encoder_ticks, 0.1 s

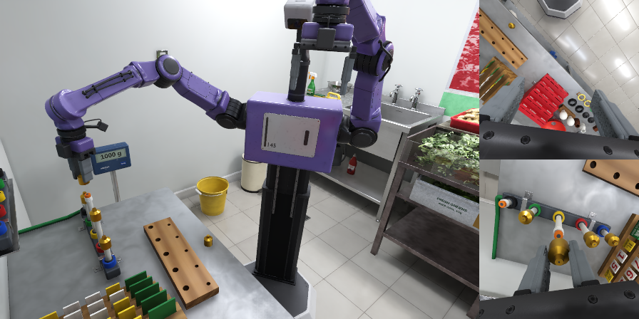R joints 146 40 -3 64 -5 -91 16, 525 -556 267, 0 0 -100, 15 99 0, 29. L joints 159 -5 30 45 57 -152 90, 459 73 581, 0 0 -100, 0 100 0, 94. Torso joints 812. Base. Camera 1106 77 704, -87 -23 -44, -28 96 4
3707,2505,2019,2773,1994,1015,2235,29,3857,1986,2386,2557,2695,323,3075,94,812,0,0,2048

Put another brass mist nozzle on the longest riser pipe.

3732,2516,2008,2810,1963,1063,2226,25,3857,1986,2386,2556,2696,322,3075,94,812,0,0,2048
